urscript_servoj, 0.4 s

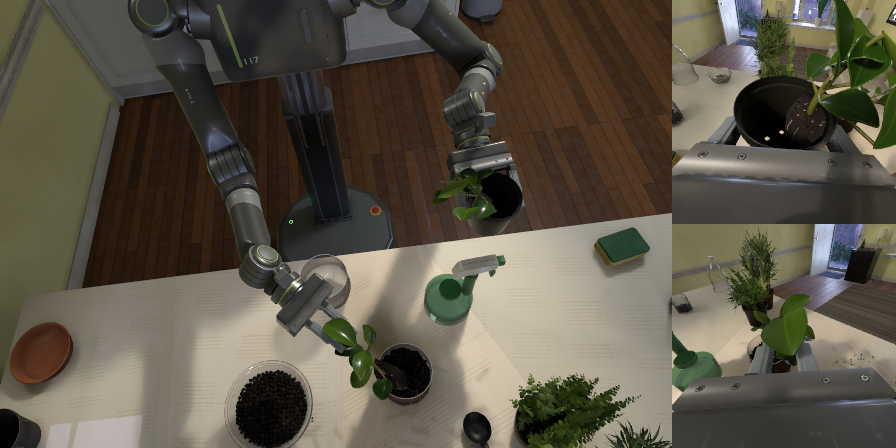R joints 42 -10 61 45 -40 127, 741 74 217, 67 69 -27, 73 -69 4, 26. L joints -1 41 127 9 -54 -145, 542 381 273, 95 9 -31, 10 -100 0, 92. Torso joints 916. Camera 1001 141 1052, -52 -6 -85, 8 99 -12
servoj([0.7324, -0.1764, 1.0613, 0.7856, -0.7046, 2.2175]) # right
rq_move(194) # right
servoj([-0.0123, 0.7149, 2.2246, 0.1581, -0.9482, -2.5225]) # left
rq_move(42) # left
set_torso([0.916])

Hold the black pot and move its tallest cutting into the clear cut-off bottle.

servoj([0.5913, -0.1475, 1.4183, 0.6902, -0.9165, 2.3665]) # right
rq_move(101) # right
servoj([-0.0734, 0.7090, 2.0501, -0.1064, -0.8897, -2.2766]) # left
rq_move(47) # left
